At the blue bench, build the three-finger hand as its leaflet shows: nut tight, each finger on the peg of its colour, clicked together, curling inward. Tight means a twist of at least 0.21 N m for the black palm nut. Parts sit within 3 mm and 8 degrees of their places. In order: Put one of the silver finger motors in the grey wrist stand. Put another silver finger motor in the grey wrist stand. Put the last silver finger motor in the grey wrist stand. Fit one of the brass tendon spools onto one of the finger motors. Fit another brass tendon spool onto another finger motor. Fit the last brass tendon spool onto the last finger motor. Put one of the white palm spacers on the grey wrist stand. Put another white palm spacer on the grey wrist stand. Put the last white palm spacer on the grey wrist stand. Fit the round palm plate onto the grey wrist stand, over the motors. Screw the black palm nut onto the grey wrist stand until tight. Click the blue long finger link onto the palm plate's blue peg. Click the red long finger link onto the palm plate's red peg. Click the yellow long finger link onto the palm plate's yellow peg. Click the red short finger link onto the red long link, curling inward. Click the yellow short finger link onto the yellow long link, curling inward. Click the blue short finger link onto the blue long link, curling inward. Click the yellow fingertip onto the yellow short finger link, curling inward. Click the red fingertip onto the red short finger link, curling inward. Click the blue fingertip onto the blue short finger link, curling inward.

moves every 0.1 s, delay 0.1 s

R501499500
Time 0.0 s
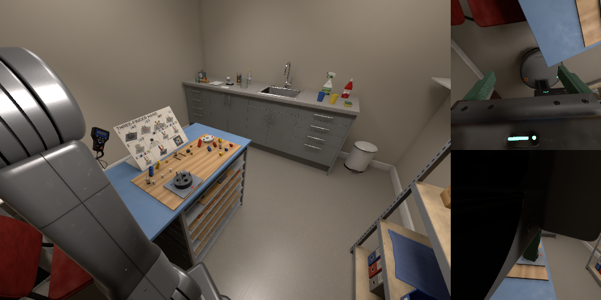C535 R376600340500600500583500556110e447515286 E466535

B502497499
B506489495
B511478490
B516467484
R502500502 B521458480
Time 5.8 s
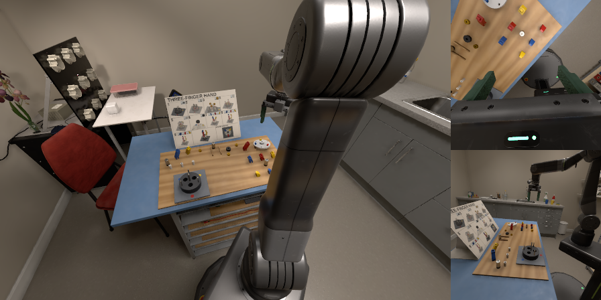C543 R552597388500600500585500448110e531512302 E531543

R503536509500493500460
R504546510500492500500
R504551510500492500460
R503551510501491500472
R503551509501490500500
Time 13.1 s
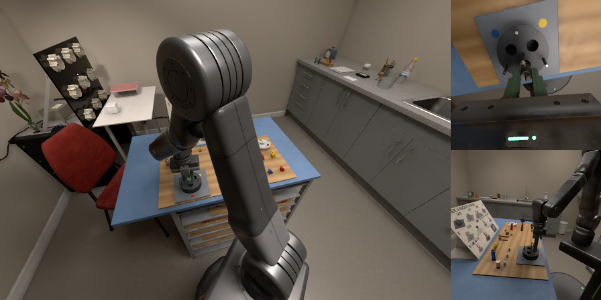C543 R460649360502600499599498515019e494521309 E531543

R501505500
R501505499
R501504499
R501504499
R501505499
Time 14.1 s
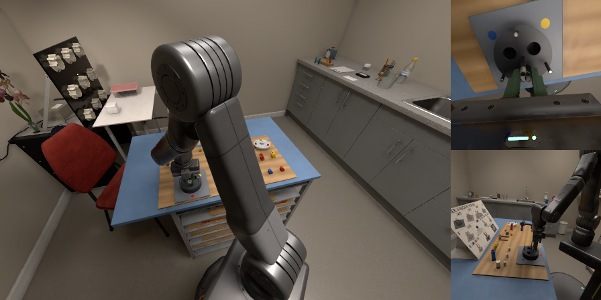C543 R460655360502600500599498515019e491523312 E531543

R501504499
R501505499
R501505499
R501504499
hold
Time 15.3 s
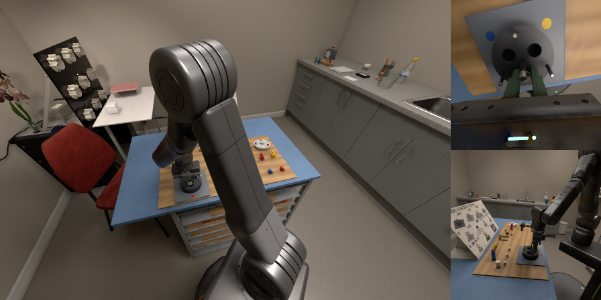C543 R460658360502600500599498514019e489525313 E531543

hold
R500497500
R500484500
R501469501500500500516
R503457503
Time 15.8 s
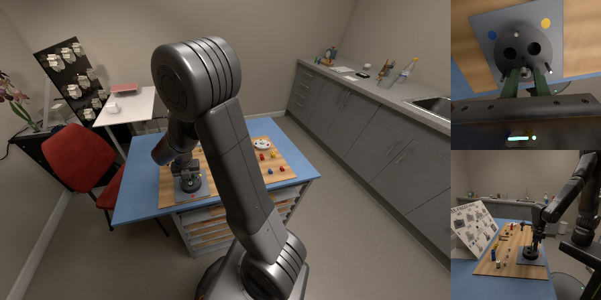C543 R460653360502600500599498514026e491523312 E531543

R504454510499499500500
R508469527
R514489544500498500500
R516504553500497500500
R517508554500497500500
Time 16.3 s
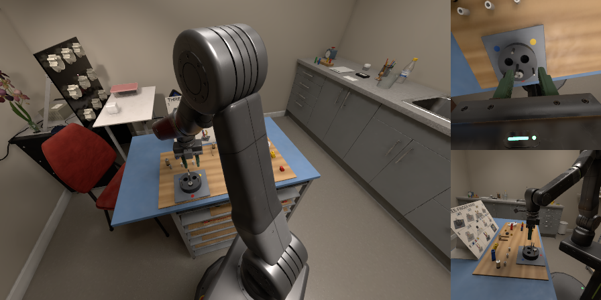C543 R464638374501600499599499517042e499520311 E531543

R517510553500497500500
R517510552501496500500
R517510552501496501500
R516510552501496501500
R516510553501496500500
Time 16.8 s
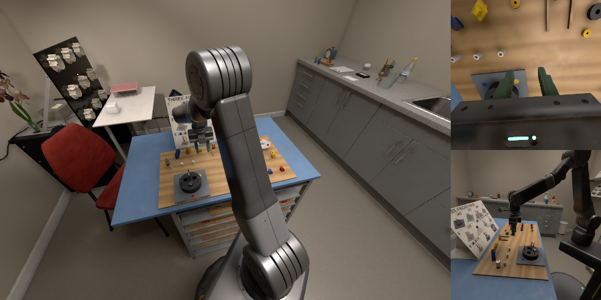C543 R473644402501600499597500524042e497529330 E531543

R516510552501496500500
R516509550500497500500
R515508546500497500500
R511506536501497501500
R508504524501498501500
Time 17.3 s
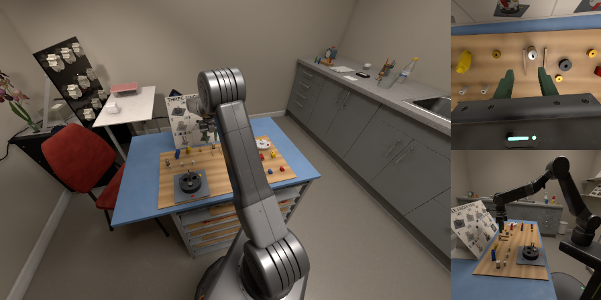C543 R481649429501600499595500530042e498544349 E531543

R504501511501499500500
hold
hold
hold
hold
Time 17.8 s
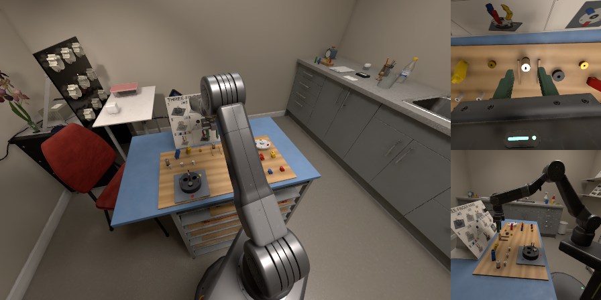C543 R482650433500600500595500531042e498548353 E531543

R500499499
R500505498
R501516497
R501522497
R501521498
R500514499
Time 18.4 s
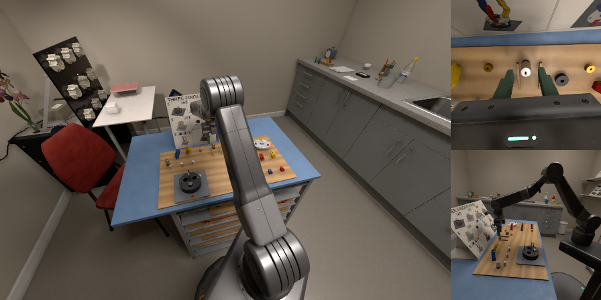C543 R482657433500600499595500531042e498550355 E531543

hold
hold
R501498498501500500460
R501499498501500500460
R500499499500500500460
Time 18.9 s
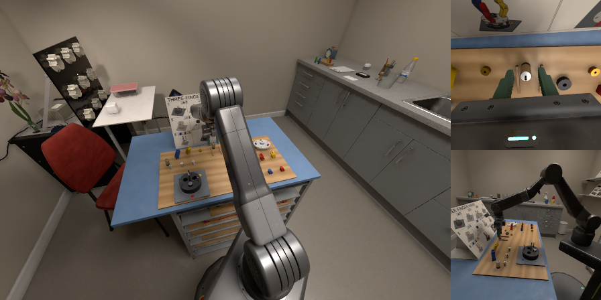C543 R482660433500600500595500531042e497551356 E531543

hold
R500499499500500500475
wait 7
R500499498
hold
hold
hold
R500484496
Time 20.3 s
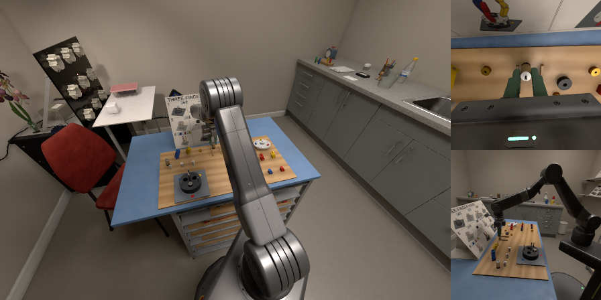C543 R482660433500600500595500531019e497551356 E531543

R498470491500499500500
R491465477500497500500
R484470462500495500500
R479476453500494500500
R478481449500494500500
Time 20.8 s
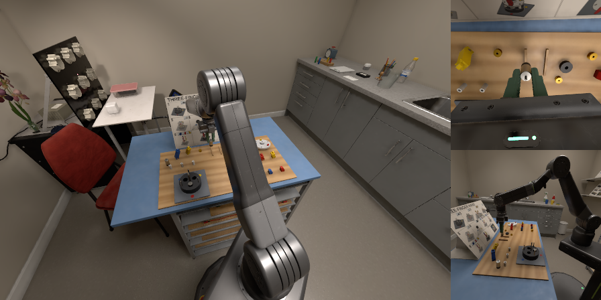C543 R478647424500600500594500535019e497541346 E531543

R478484449500493500500
R478484449499493500500
R478484449499493500500
R478484449500492500500
R479485449500492500500
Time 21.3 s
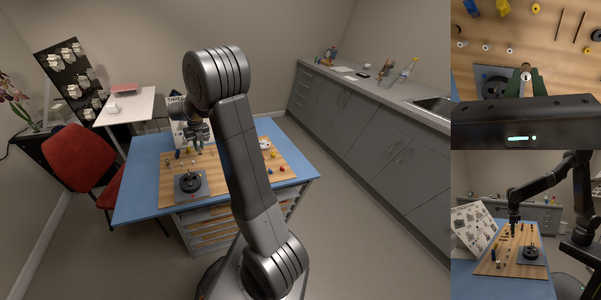C543 R466639397501600500588499547019e496528326 E531543

R479486449499493500500
R478489449499493500500
R479496452499493500500
R487516468500494500500
R495534486500496501500
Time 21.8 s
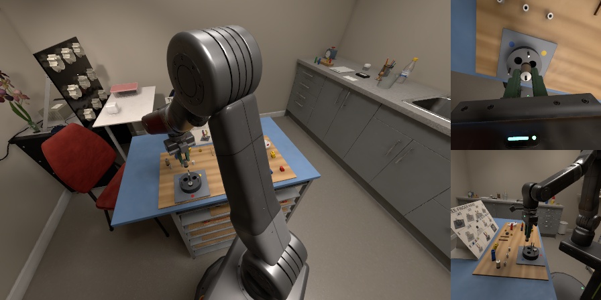C543 R454633370501600500581499558019e497520309 E531543

R499536497499497501500
R501525500
R502512500
hold
hold
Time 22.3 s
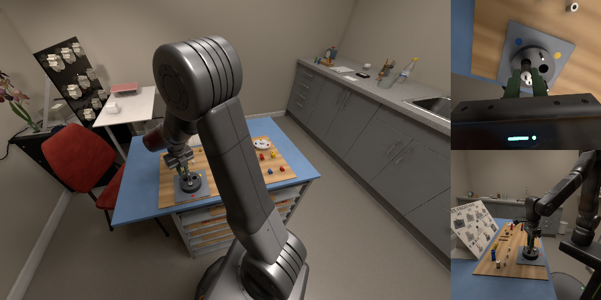C543 R453647367500600500578500562019e491523313 E531543

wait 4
R500500500
hold
R501499500
hold
R501499500
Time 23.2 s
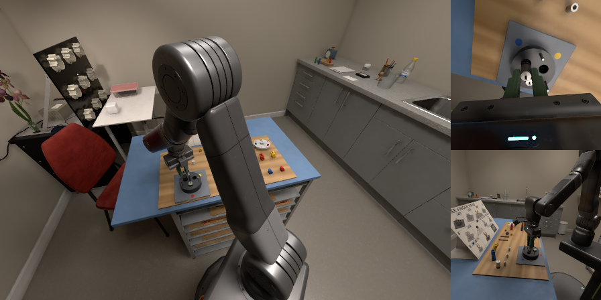C543 R453647367500600500578500562019e491524313 E531543

R500501500
R500503501
R500504500499500500500
R501505500
R501505500
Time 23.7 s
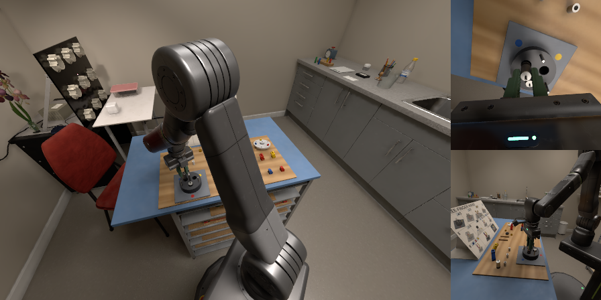C543 R453649367500600499578500562019e490524314 E531543

R501505500
R501505499
R501505499
R501504500
R501504500
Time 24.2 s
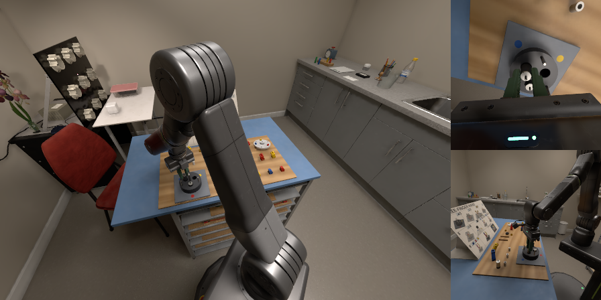C543 R453652367500600499578500562019e488525315 E531543

R501505500
R501505499
R501505499
R501505499
R501505500
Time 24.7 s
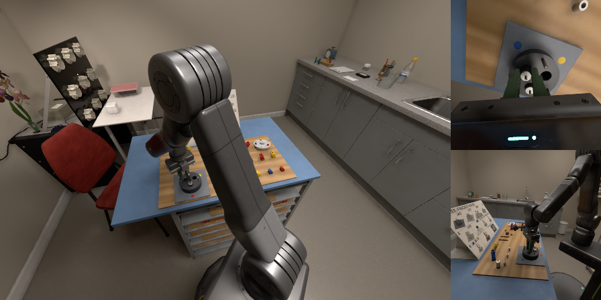C543 R453655367500600499578500562019e487527316 E531543

R501504500
R501504500
R501505499
R501504499
hold
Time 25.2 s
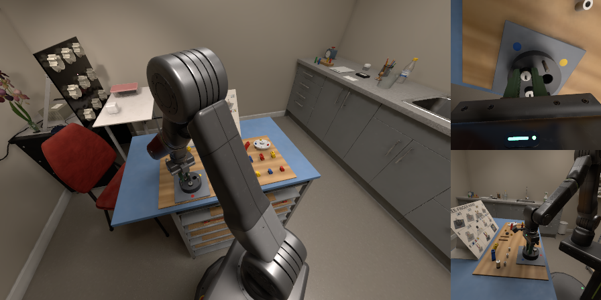C543 R453657367500600499578500562019e485528318 E531543

R501499500
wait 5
R500500499500500500510
R500500499500500500508
hold
hold
hold
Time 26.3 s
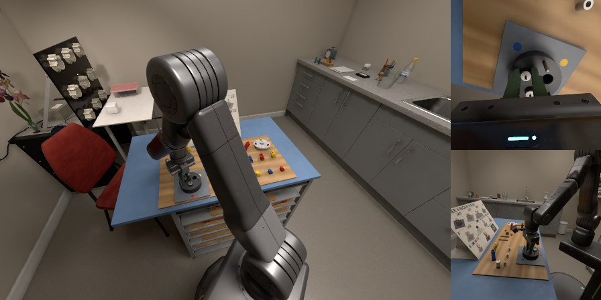C543 R453657367500600499578500562019e485528318 E531543

hold
R501494500
R501483500
R501470500500500500516
R500458501
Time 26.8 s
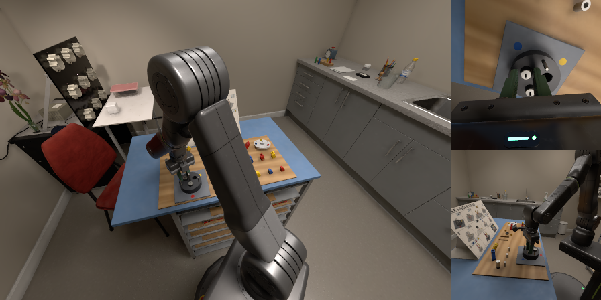C543 R453654367500600499578500562027e487527316 E531543

R494459507
R482475519
R472494530500500500500
R468508535
R468513535
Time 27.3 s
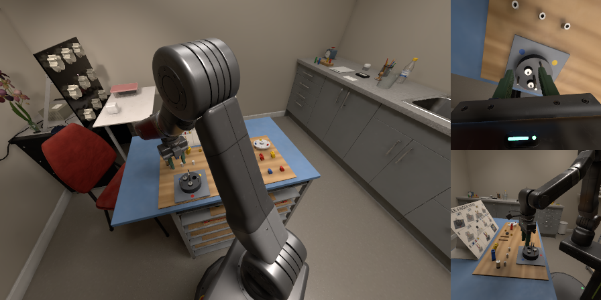C543 R445640375500600499578500562043e489525315 E531543

R468515535
R469514533
R471514531501500501500
R474512527
R481508520
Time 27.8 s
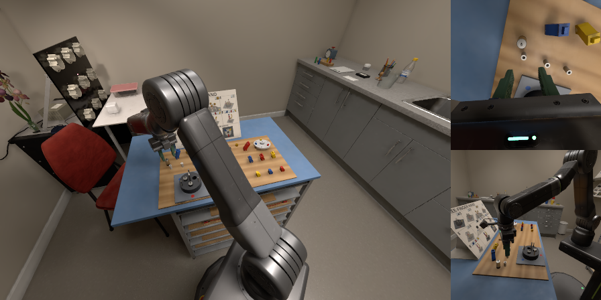C543 R429647393500600499578500562043e475541329 E531543

R488505513
hold
hold
hold
hold
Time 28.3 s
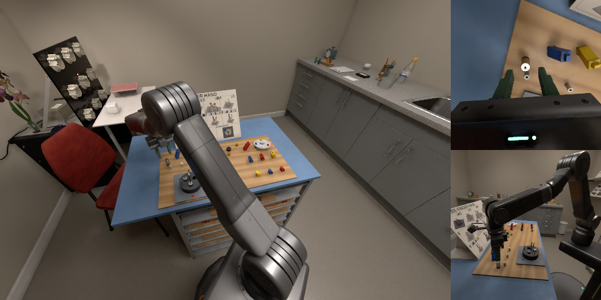C543 R423650399500600499578500562043e471547333 E531543

R500510499
R500521498
R501524498
R501519499
R501510499
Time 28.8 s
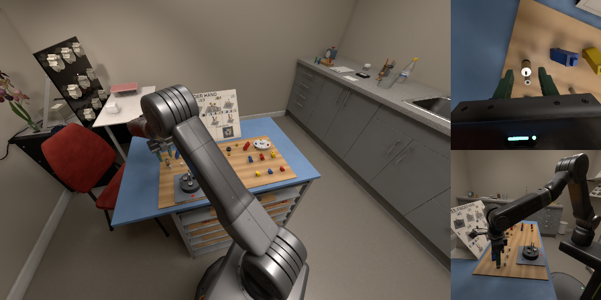C543 R422657399500600500578500562043e469550335 E531543

hold
hold
R501499500500500500460
R501499500500500500460
R501499499500500500460
hold
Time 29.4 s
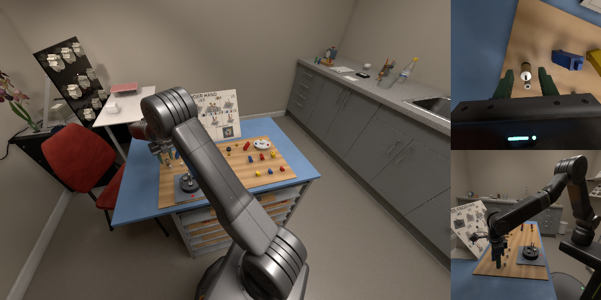C543 R423660399500600500578500562043e468551335 E531543

R501499499501500500478
hold
R500499500500500500500
hold
hold
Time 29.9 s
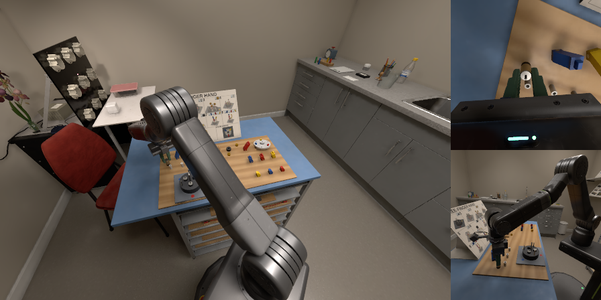C543 R422660399500600500578500562019e468551335 E531543

hold
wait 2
R501486499
R503471498500501500500
R511462492500505500500
R522462484500510500500
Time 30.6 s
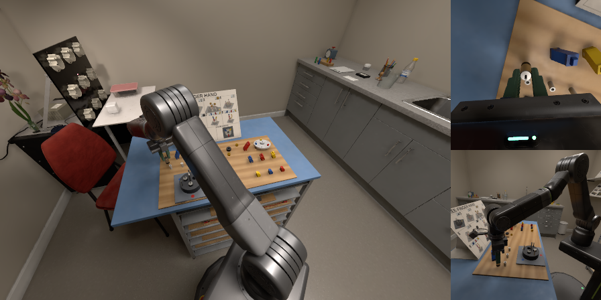C543 R423654398500600500579500562019e470548333 E531543

R532468477500515500500
R539477473500519500500
R541482471500522500500
R542483470500523500500
R542483470499524499500
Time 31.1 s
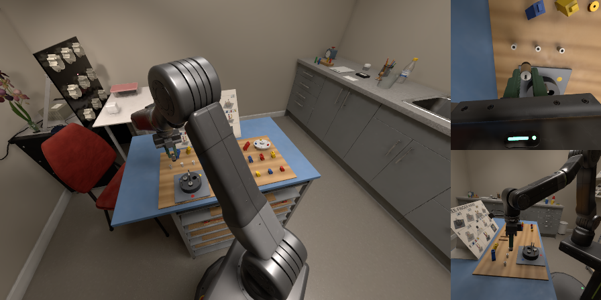C543 R439639387499600501593500536019e484531322 E531543

R542485471499524499500
R541491471500523500500
R538499472500521500500
R525517482500518500500
R509533494499515499500
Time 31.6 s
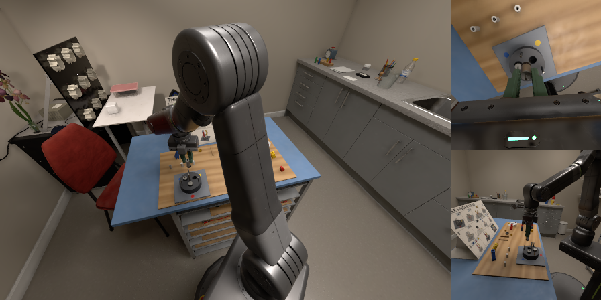C543 R461634371500600501600500494019e500519309 E531543

R501534500499509499500
R500523500
R502510499
hold
hold
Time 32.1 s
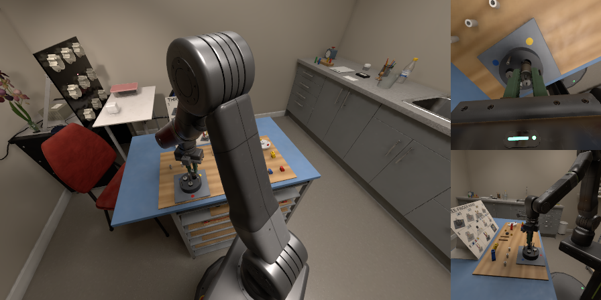C543 R463647370500600500598500480019e495522314 E531543

hold
R500500499
R501503499500500501500
R501505499
R501505500499500501500
R501504500
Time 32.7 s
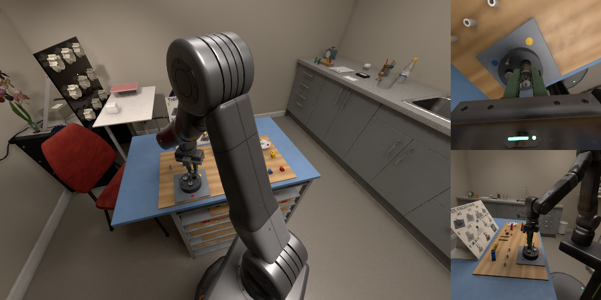C543 R463648370500600500598500480019e495522314 E531543

R501505500
R501505499
R501505499
R500504500
R500504500
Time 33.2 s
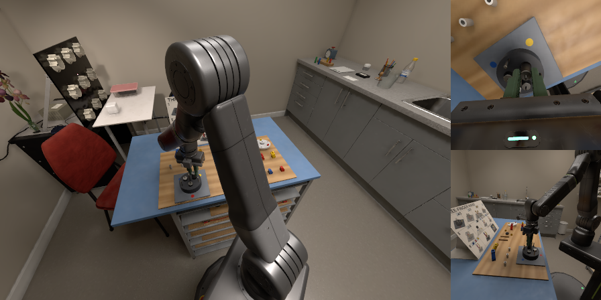C543 R463651370499600499598501480019e494524316 E531543

R501505499
R501505499
R501505499
R501505500
R501505500
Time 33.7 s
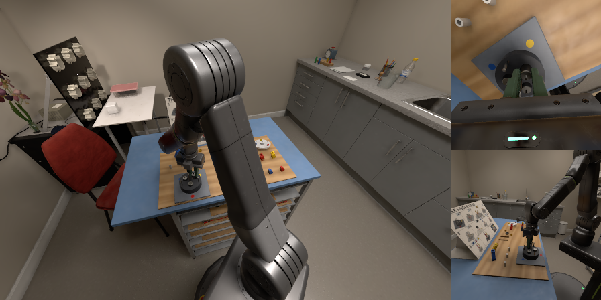C543 R463654370499600499598501480019e492525318 E531543

R501504500
R501504499
R501505499
R501504499
hold
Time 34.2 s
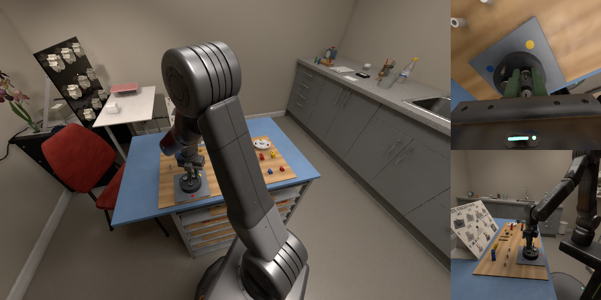C543 R463657370499600499598501480019e491526319 E531543

hold
R501500500
R501499500500500500510
R501499500500500500507
hold
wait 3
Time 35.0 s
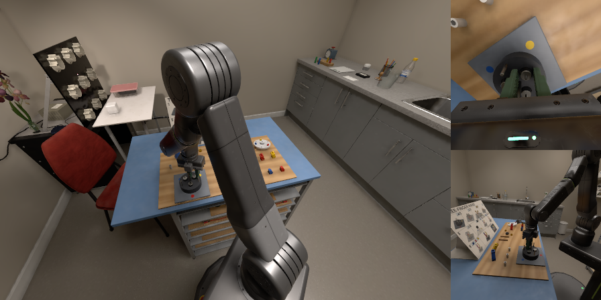C543 R463657370499600499598501480026e491526319 E531543

R500497499
R500485499
R501470500500500500514
R504457504
R509455510500499500500
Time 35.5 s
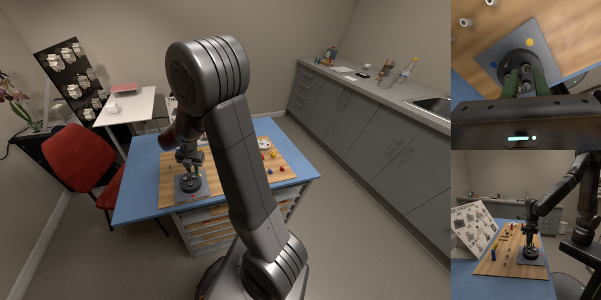C543 R463648370499600499598501480026e494523316 E531543

R520472523500498500500
R529494537500496500500
R534508544500495500500
R535512544500495500500
R535513542501494500500
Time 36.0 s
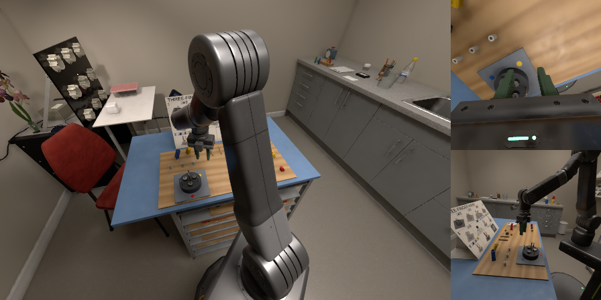C543 R476641387499600499599501486040e502522319 E531543

R534513542501493499500
R534513542501493499500
R534513543501494500500
R535513542501494500500
R534512542501493500500
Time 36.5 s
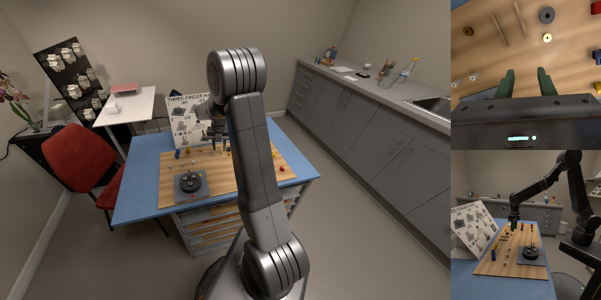C543 R494648410499600499600501498040e505531337 E531543

R534512542501493499500
R534512542501494499500
R532512540500494500500
R530511537500495500500
R524509529501496500500
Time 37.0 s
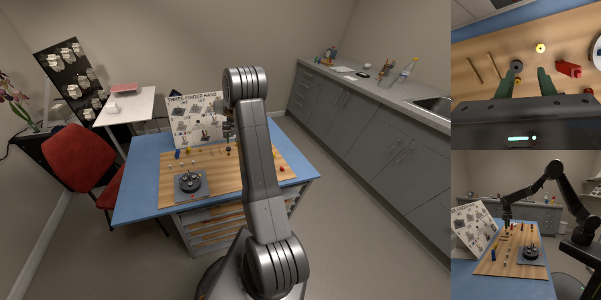C543 R512655432500600499599501510040e512544354 E531543

R516505519501496500500
R508501509
hold
hold
hold
hold
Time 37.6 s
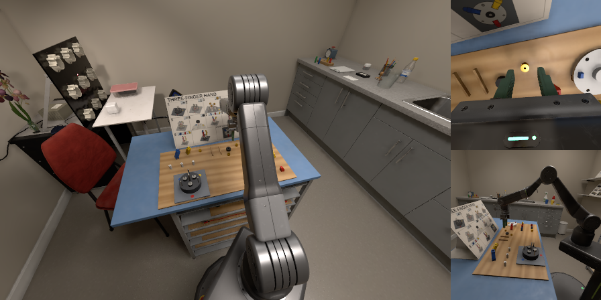C543 R517657440500600500599500515040e515550361 E531543

hold
R500499498
R499499498
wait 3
R500510497
R499521495
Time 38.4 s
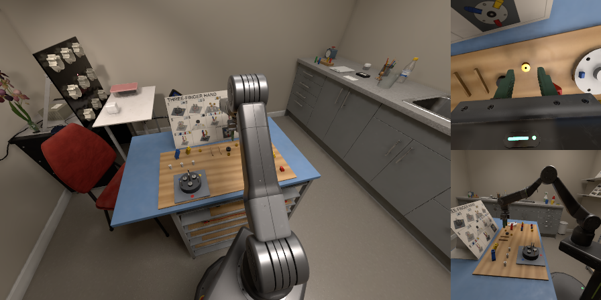C543 R517657440500600500599500515040e515550361 E531543

R499524496
R500518498
R501510498
hold
hold
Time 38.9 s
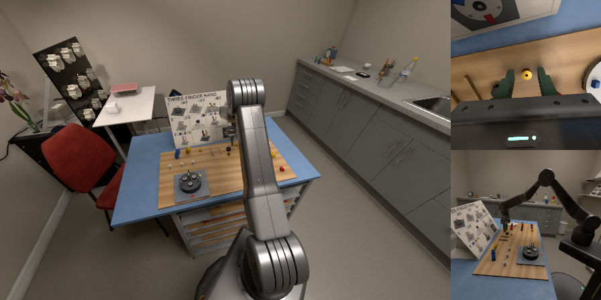C543 R517667439500600500599500515040e514554363 E531543

R500498499501500500460
hold
R500499499
hold
hold
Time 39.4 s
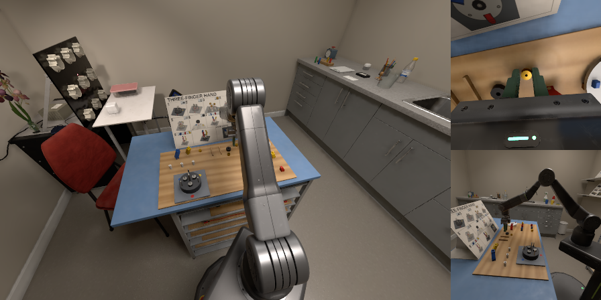C543 R517667439500600500599500515017e514554363 E531543

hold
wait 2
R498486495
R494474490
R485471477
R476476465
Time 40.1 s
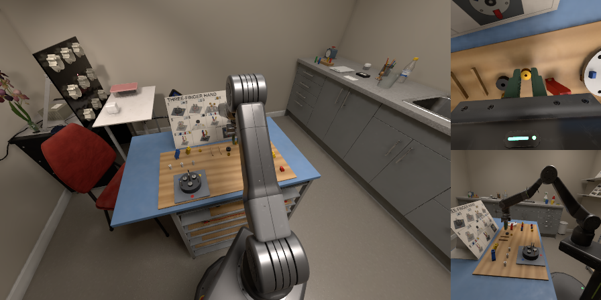C543 R515660436500600501599500515017e514550360 E531543

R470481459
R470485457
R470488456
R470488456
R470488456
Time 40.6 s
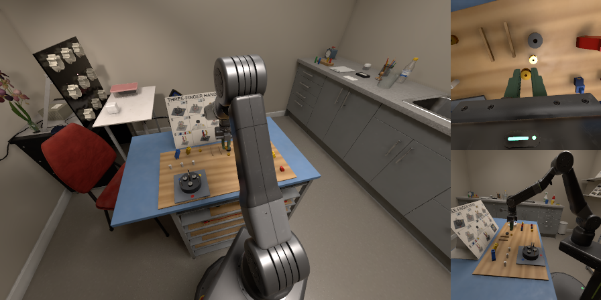C543 R499652414500600501599500515017e508536344 E531543

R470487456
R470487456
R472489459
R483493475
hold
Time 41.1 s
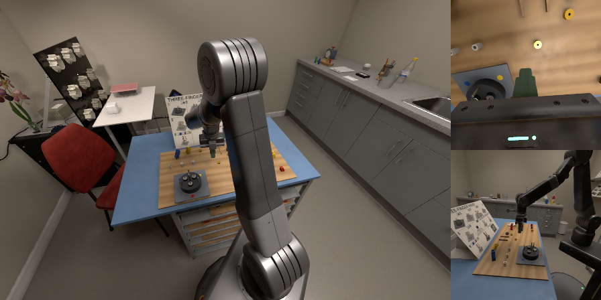C543 R484646392500600501599500515000e503526327 E531543

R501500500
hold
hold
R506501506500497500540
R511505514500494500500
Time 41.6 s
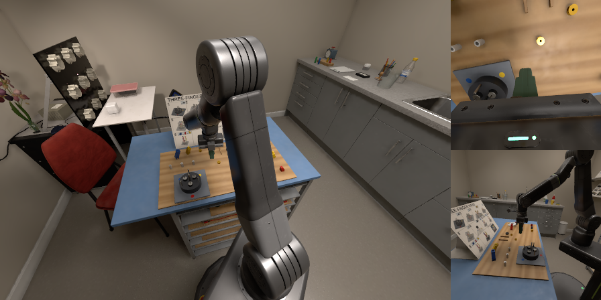C543 R484646392500600500599500515000e503525326 E531543

R515516520500492500500
R516525521500491500500
R513524518500492500500
R509517512500493500500
R505508505
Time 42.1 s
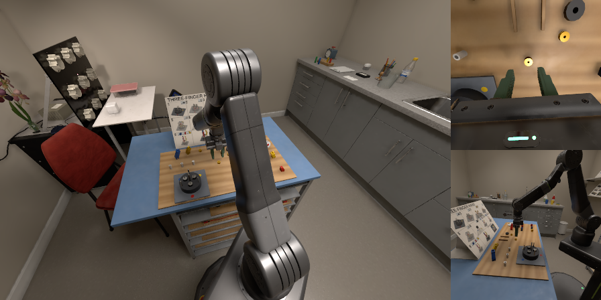C543 R490656402500600500596500529040e503531336 E531543

hold
hold
R500499499
R500501499
R500511499
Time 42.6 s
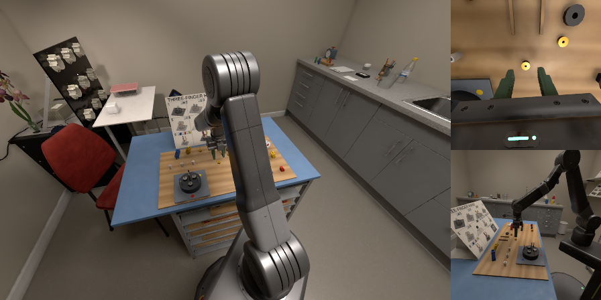C543 R491657403500600500595500531040e503533339 E531543

R500521499
R500523500
R500518499
R501509499
R501502499
